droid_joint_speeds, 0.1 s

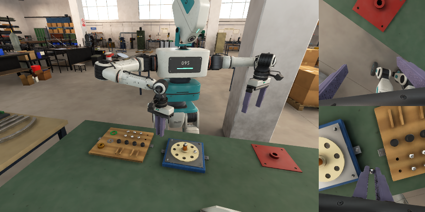R joints 93 46 -102 115 88 -80 113, 401 -181 60, -1 0 -100, -69 -73 1, 15. L joints 99 76 -88 122 -82 99 -109, 361 340 167, 0 1 -100, 43 -91 -1, 128. Torso joints 371. Base. Camera 1061 -263 539, -90 10 -43, 11 99 1

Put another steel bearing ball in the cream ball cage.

[0.00, -0.72, 0.18, -0.88, 0.21, -0.14, -0.17, 0.90, 0.00, 0.01, 0.00, 0.00, 0.00, 0.00, -0.01, 0.00, 0.000, 0.000, 0.000, 0.00]
